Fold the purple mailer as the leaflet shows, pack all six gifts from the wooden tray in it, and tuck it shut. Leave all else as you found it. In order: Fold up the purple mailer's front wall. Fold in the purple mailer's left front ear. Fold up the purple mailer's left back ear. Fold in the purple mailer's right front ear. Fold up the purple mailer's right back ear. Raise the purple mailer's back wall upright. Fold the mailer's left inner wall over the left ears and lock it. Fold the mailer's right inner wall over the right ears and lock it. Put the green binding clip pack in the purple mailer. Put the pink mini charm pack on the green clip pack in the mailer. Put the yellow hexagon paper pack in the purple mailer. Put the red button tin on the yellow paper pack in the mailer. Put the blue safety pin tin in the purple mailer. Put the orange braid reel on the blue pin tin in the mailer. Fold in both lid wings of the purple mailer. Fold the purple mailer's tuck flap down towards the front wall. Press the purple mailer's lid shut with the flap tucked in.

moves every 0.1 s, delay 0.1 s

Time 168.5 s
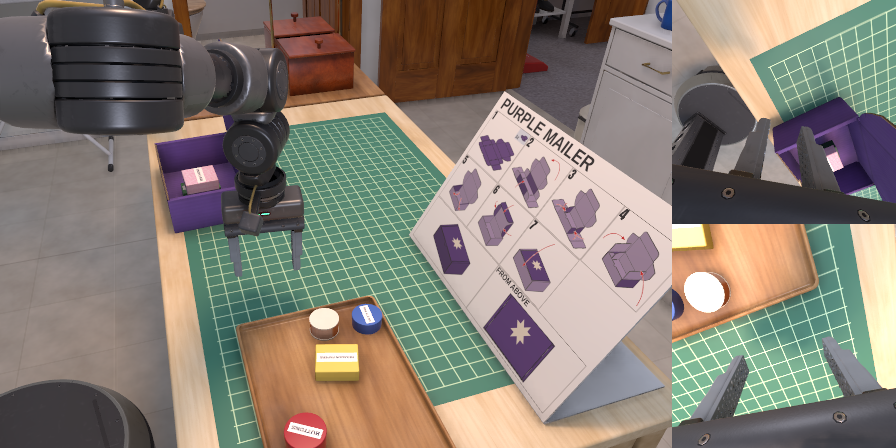C535 R479637412499600500401499483076e458541362 L410618545511597481594483470029e347538583

R542507448499507499500e495505486
R539505455500507499500
R532505462500506499500
R525504470499505499500
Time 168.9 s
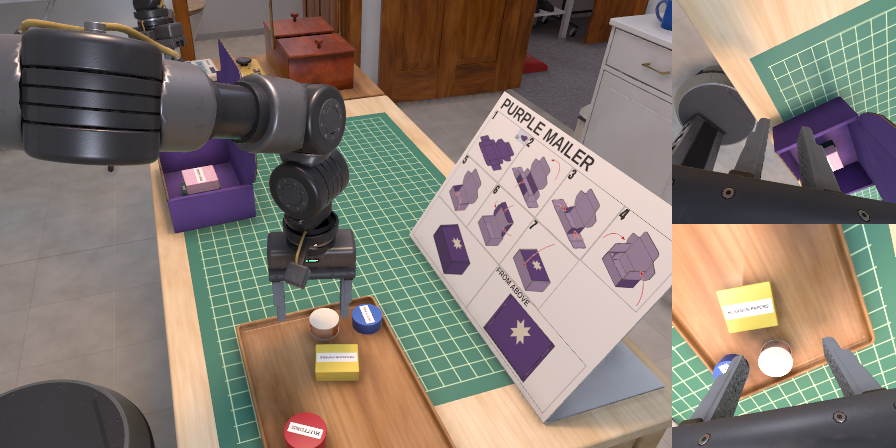C535 R497640391499600500400499493076e456544355 L410618545511597481594483470029e347538583

R515502482499503500500
R506500494
hold
hold
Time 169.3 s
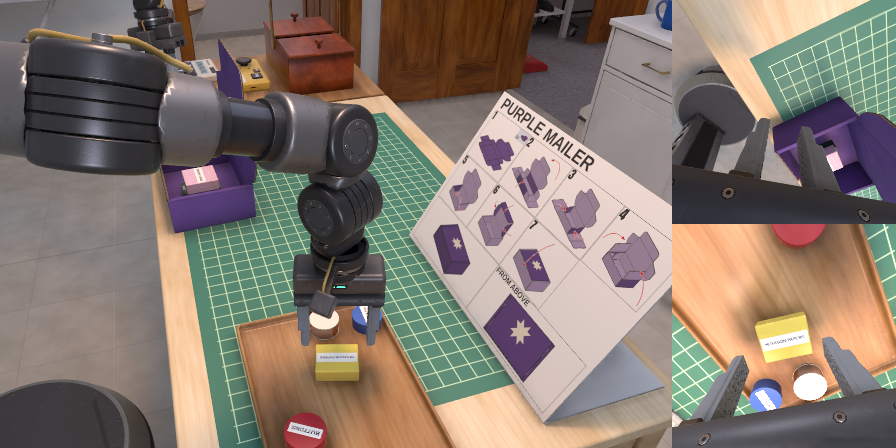C535 R504641383499600500400499498076e456545355 L410618545511597481594483470029e347538583

hold
R500515501500500499500
R500529501e502520503
R499533501
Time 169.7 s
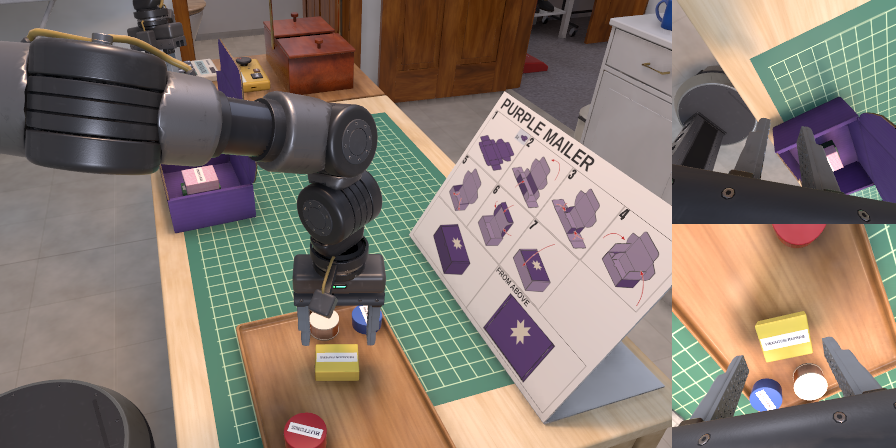C535 R504642383500600500400500498076e456546355 L410618545511597481594483470029e347538583

R500524500
R500513500
R499504500
hold
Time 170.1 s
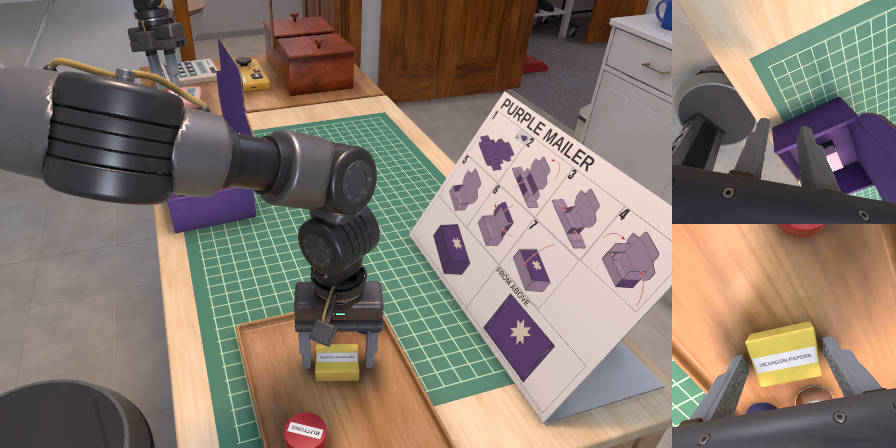C535 R504653383500600500400500498076e457553357 L410618545511597481594483470029e347538583

R500500500500500499476
hold
R500500500
hold
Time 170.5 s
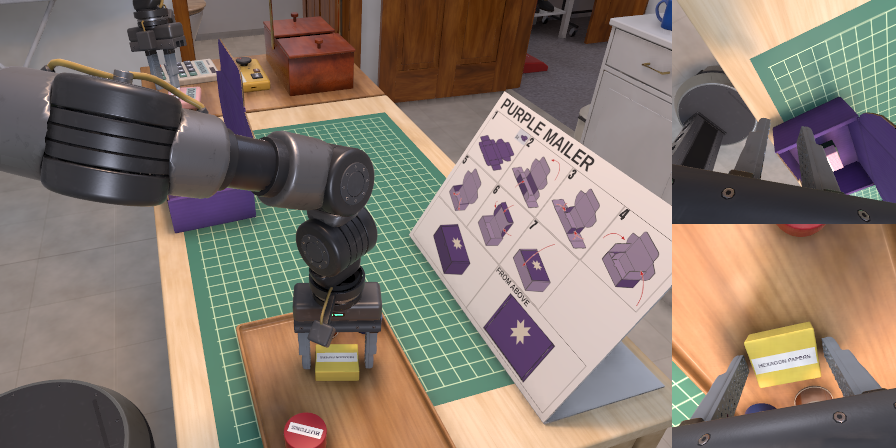C535 R504653383501600500400501498069e457553356 L410618545511597481594483470029e347538583

hold
hold
hold
R500500500500500500490
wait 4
R499482501
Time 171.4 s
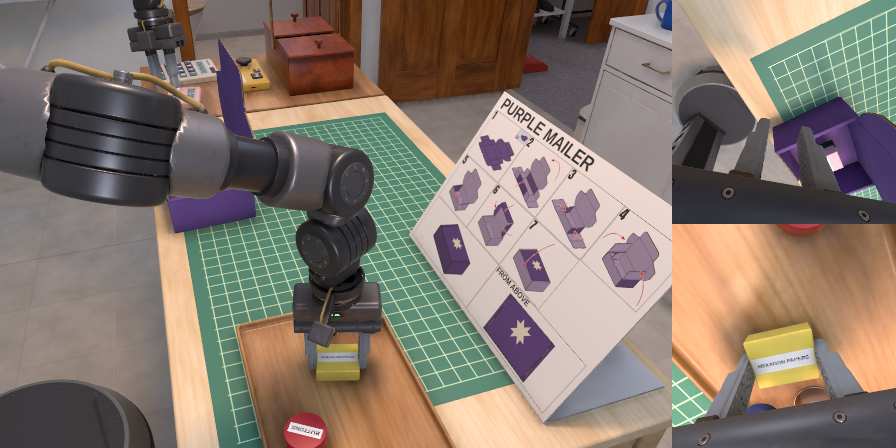C535 R504653383501600500400501498058e457553356 L410618545511597481594483470029e347538583

R497466503
R491463510500499500500
R483475519500497501500
R473485533500495501500
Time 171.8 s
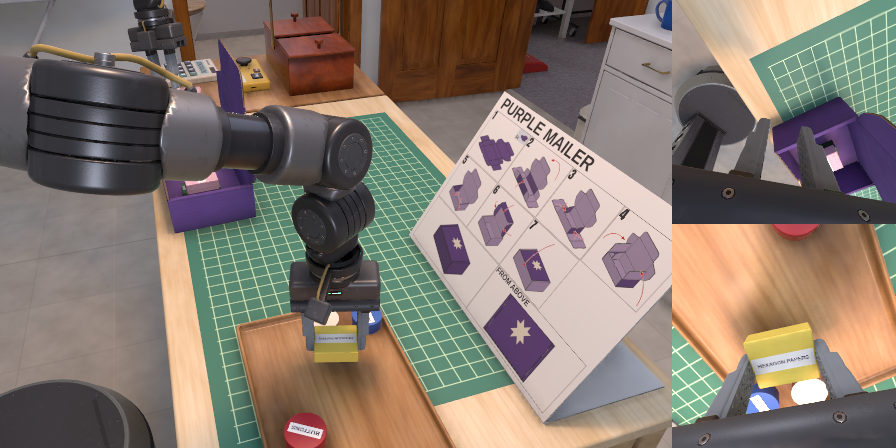C535 R502643385501600500400501498058e456548353 L410618545511597481594483470029e347538583

R464490544500493501500
R458492551500492500500e504492511
R456492553500492500500e507492520
R454492556500492501500e509492526
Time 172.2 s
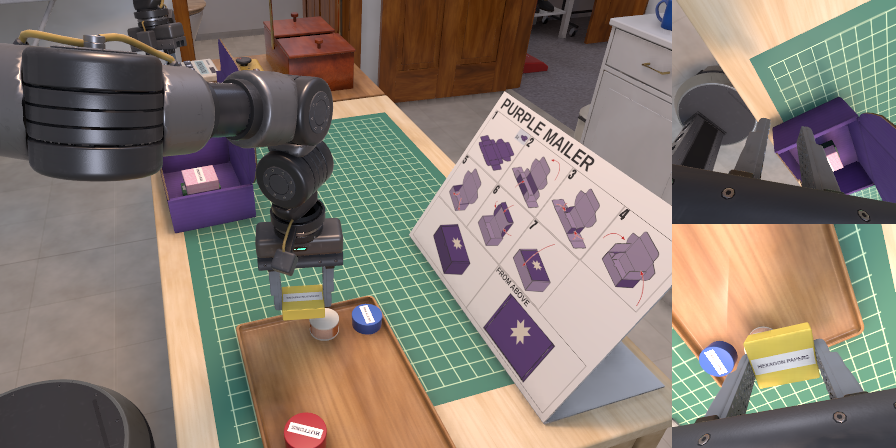C535 R489638400501600500401501489058e456545355 L410618545511597481594483470029e347538583

R454493556500492501500e510494532
R454493556500492501500
R455492556500492501500
R457494556500493501500e508491553
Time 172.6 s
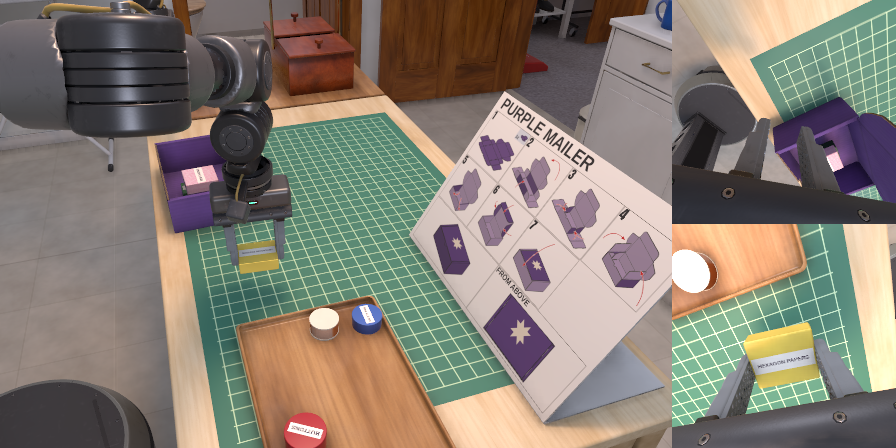C535 R470635422501600500402501478058e460542368 L410618545511597481594483470029e347538583

R459495559501493500500e505486560
R464496562501495500500e501488565
R467497565500496500500
R471498566500498501500
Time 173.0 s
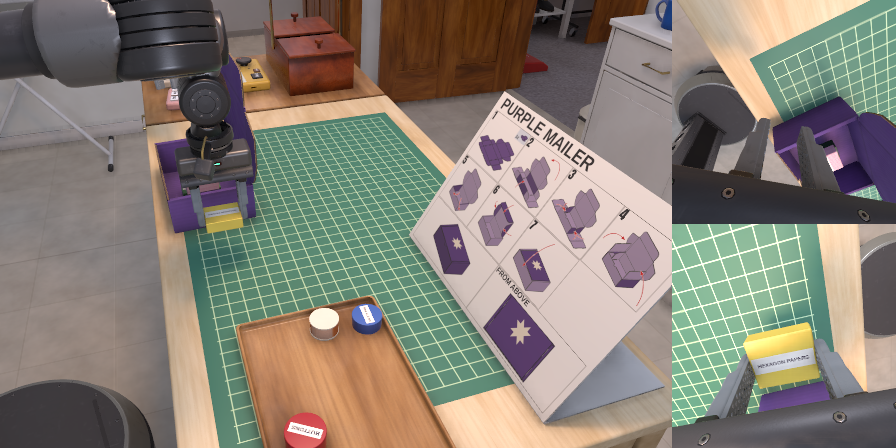C535 R454633445501600500405501469058e462538391 L410618545511597481594483470029e347538583

R474499566
R475500567501499500500e483502566
R475500566e478501565
R475500566e474501562
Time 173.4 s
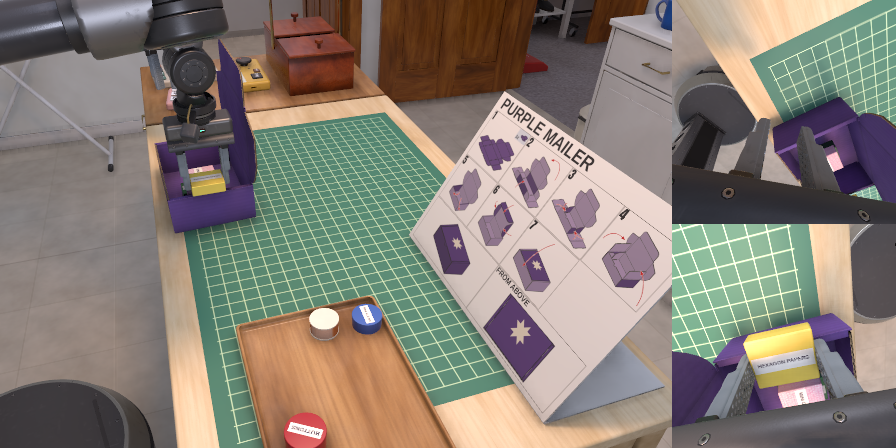C535 R443633472500600500406500467058e457539419 L410618545511597481594483470029e347538583

R476500563500499500500
R478500557500498500500
R481500550
R485502540
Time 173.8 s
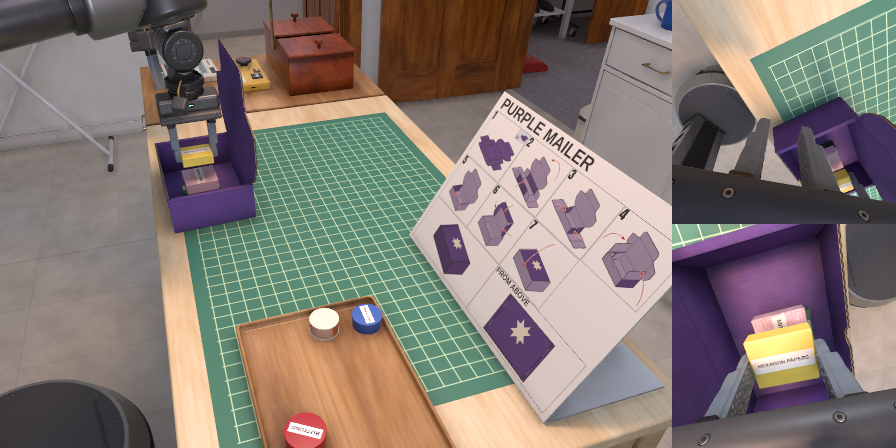C535 R433633497500600499406500466058e445540443 L410618545511597481594483470029e347538583

R489507529
R494520517
R498532508
R500538502
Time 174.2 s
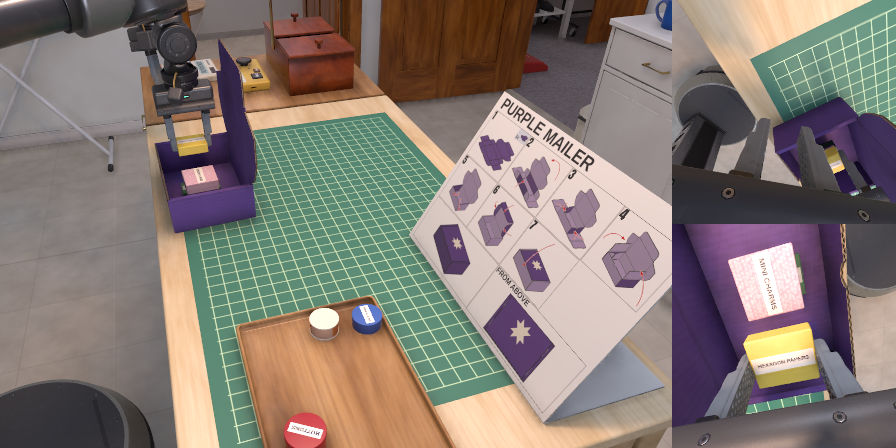C535 R428636510500600499406500465058e436544455 L410618545511597481594483470029e347538583

R500537500
R500529500
R500520500
R500510500
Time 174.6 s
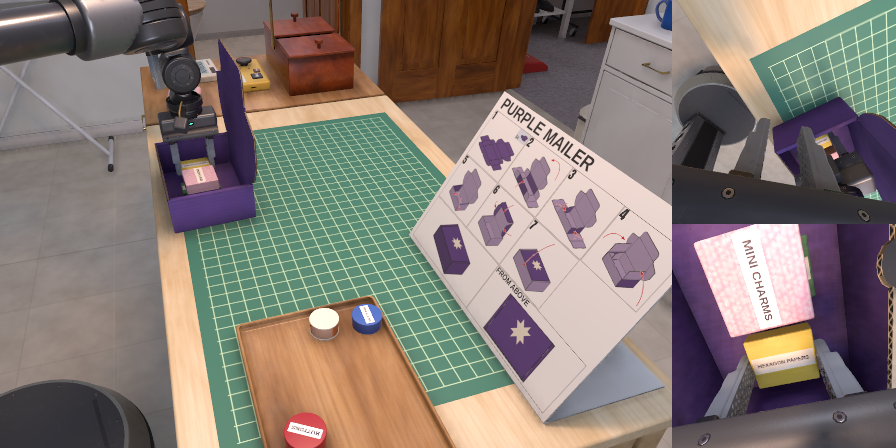C535 R428651511500600500406500465058e434555456 L410618545511597481594483470029e347538583

R500504500501499500514
hold
R500500499500500500500
hold
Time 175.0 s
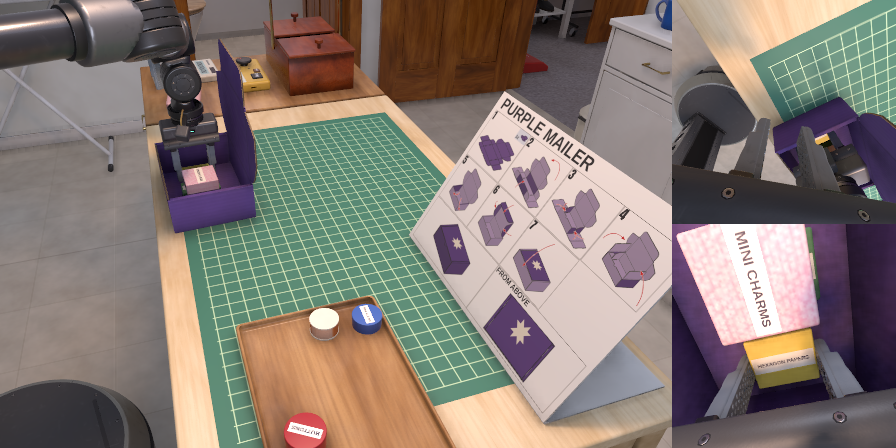C535 R428653511500600500407500464064e434557456 L410618545511597481594483470029e347538583

R500496500
R500477500
R500458500
R500453499
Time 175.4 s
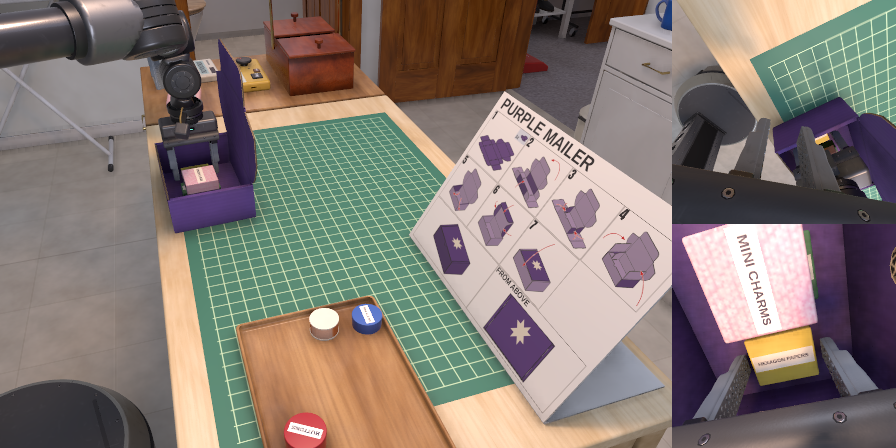C535 R428650511500600500406500465072e434555456 L410618545511597481594483470029e347538583

R501461496
R504474487500499500500e509475488
R509486476e515477480
R516495458500498500500e525484466
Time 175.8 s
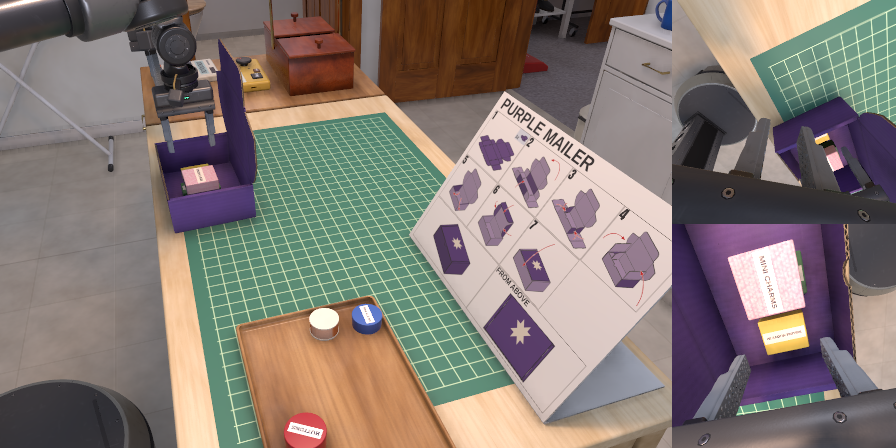C535 R428634509501600501407501464072e437543453 L410618545511597481594483470029e347538583

R521498445500497500497e533491452
R525499435500497501500e535493442
R525499433499497501497
R525500432499496500500
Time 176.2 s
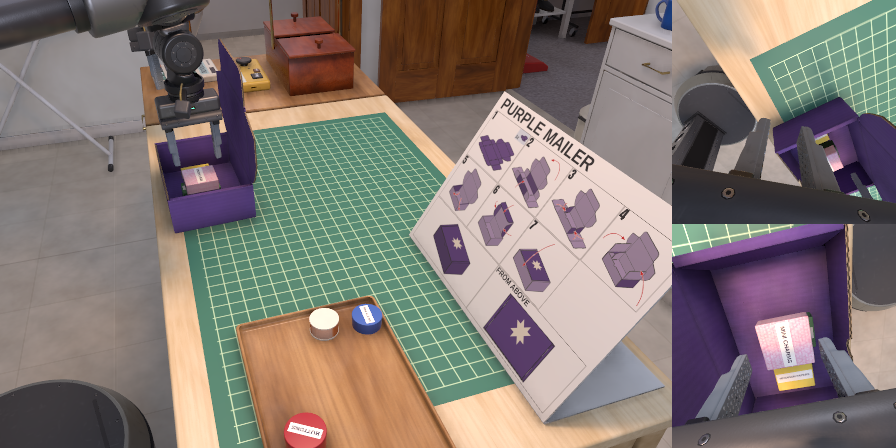C535 R436633489501600501408501461069e450538435 L410618545511597480594483470029e347538583

R524499433499496500500
R525499431499496500500e517494434
R525500432500496500500e512494432
R526501432500494500500
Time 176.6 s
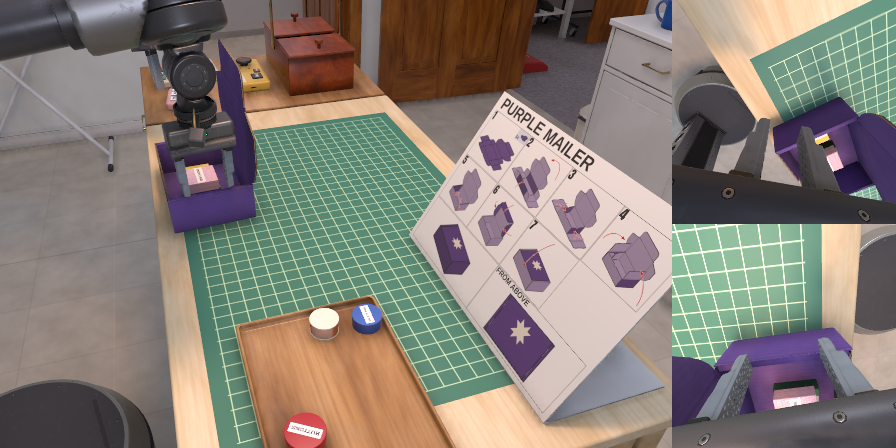C535 R447633462501600500410501456068e459536409 L410618545511597480594483470029e347538583

R526501432500492500500
R527503433499488501500
R527504433499485500500e493501435
R528505435499482500500e489500438
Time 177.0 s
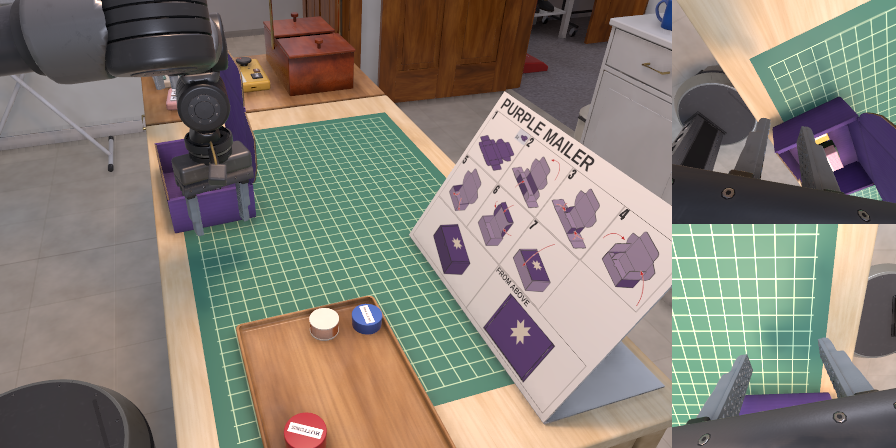C535 R458633435500600501416501446068e461536380 L410618545511597481594483470029e347538583

R528506434500480500500e485502440
R528506435500480500500e482511441
R529506433500480500500e480515445
R528506433499480500500
